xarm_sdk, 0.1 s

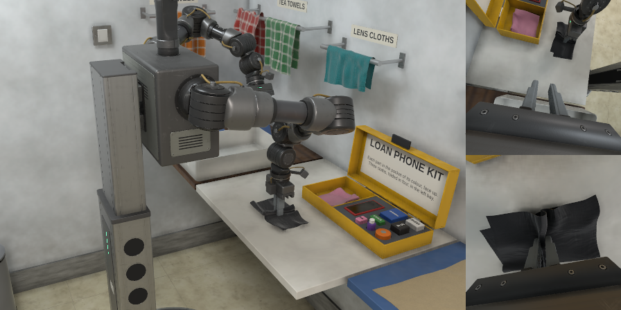R 390 -88 794, 0 1 -100, 2 -100 -1, 10. L 479 201 1031, 1 -50 -87, -100 -1 0, 22. Base. Camera -403 -1389 1648, 39 83 -39, 90 -43 1
right.set_servo_cartesian([389.9, -87.5, 793.6, -179.6, -0.2, 1.0])
right.set_gripper_position(74)
left.set_servo_cartesian([479.1, 201.3, 1030.8, -179.8, -30.1, -89.2])
left.set_gripper_position(168)
base.move(0.0, 0.0, 0.0)

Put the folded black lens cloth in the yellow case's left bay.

right.set_servo_cartesian([390.0, -88.6, 791.6, -179.6, -0.2, 1.0])
right.set_gripper_position(34)
left.set_servo_cartesian([479.7, 201.1, 1030.6, -179.9, -30.1, -89.2])
